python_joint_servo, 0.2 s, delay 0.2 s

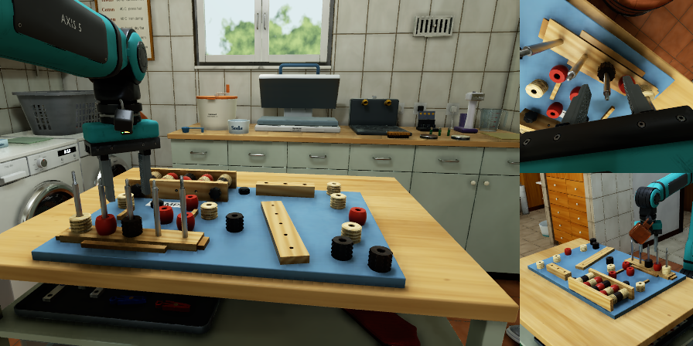R joints -6 -15 111 0 84 -36, 498 45 996, 0 0 -100, -67 74 0, 50. Camera -37 -218 1180, 96 6 -26, 6 -100 0
arm.servo_j([-0.101, -0.266, 1.929, 0.002, 1.474, -0.632])
arm.gripper.move(0.050)

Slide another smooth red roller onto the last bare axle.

arm.servo_j([-0.057, -0.179, 1.788, 0.002, 1.530, -0.676])
